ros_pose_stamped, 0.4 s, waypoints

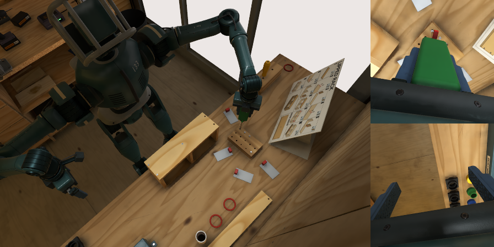R 293 -373 345, 0 0 -100, 100 0 0, 110. L 480 327 194, 0 0 -100, 86 51 0, 42. Base. Camera 767 -203 1147, -40 28 -87, 68 73 -8
right_pose: {position: {x: 0.2927, y: -0.3734, z: 0.3450}, orientation: {x: -0.706, y: -0.709, z: -0.002, w: 0.001}}
right_gripper: {position: 0.1100}
left_pose: {position: {x: 0.4800, y: 0.3272, z: 0.1938}, orientation: {x: 0.495, y: 0.869, z: 0.000, w: 0.000}}
left_gripper: {position: 0.0418}
base: {forward: 0.0000, left: 0.0000, turn_left: 0.000}

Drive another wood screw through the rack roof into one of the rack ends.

right_pose: {position: {x: 0.2924, y: -0.3737, z: 0.3449}, orientation: {x: -0.706, y: -0.709, z: -0.003, w: 0.001}}
left_pose: {position: {x: 0.4794, y: 0.3274, z: 0.1922}, orientation: {x: 0.494, y: 0.869, z: 0.000, w: 0.001}}
left_gripper: {position: 0.0316}
base: {forward: 0.0000, left: -0.0002, turn_left: 0.000}
